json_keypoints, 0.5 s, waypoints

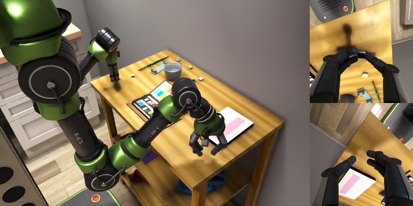R 424 -378 62, 0 0 -100, -65 76 0, 25, tips 0 -21 145, 12 21 147, -12 20 147. L 435 221 34, 0 0 -100, 40 92 1, 15, tips 0 16 145, 12 -16 146, -12 -15 146. Base. Camera -32 -770 771, 43 63 -65, 79 -61 -6
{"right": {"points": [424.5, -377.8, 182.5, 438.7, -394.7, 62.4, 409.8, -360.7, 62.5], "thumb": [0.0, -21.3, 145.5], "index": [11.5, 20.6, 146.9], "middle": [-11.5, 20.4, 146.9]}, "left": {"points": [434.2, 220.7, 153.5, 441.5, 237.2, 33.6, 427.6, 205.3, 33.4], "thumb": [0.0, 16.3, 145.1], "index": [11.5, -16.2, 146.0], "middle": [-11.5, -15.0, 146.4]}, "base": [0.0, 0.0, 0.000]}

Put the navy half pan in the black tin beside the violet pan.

{"right": {"points": [424.5, -378.2, 182.2, 438.7, -395.1, 62.1, 409.7, -361.1, 62.2], "thumb": [0.0, -21.9, 145.4], "index": [11.5, 20.5, 146.9], "middle": [-11.5, 20.5, 146.9]}, "left": {"points": [448.3, 48.9, 166.7, 456.6, 54.6, 46.7, 439.6, 43.3, 46.7], "thumb": [0.0, 13.1, 143.9], "index": [11.5, -14.4, 145.3], "middle": [-11.5, -11.5, 145.1]}, "base": [0.1, -0.1, 0.000]}
